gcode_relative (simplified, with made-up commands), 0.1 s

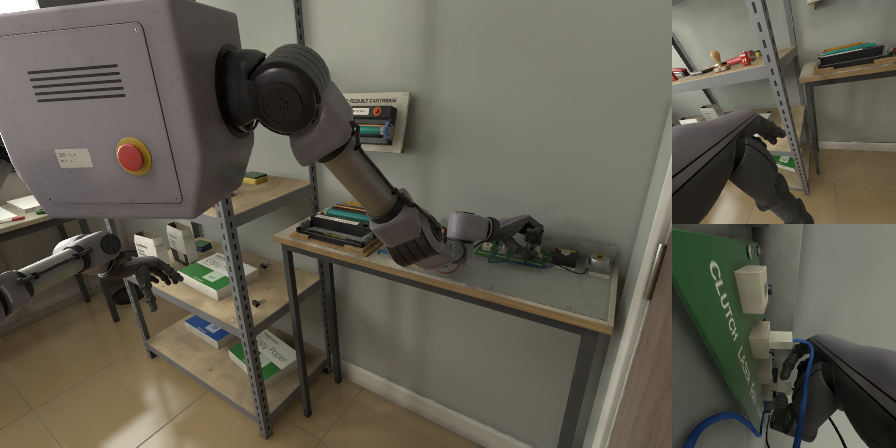R 464 -723 32, -29 -80 -52, 83 -48 29, 9, tips 16 29 109, 22 63 110, 5 44 74, -11 40 66, -27 38 60. L 223 216 13, 9 -37 -92, -100 -7 -7, 96, tips 15 12 123, 26 -105 124, 5 -106 125, -16 -106 122, -40 -102 103. Base. Camera -498 -387 503, 91 19 -38, 18 -98 -7

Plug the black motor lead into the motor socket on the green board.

T1 G91 G1 X0.3 Y-0.2 Z2.4 A0.4 B0.1 C-0.3 S8.8
T1 M100 (index) 0.1 1.2 -0.4
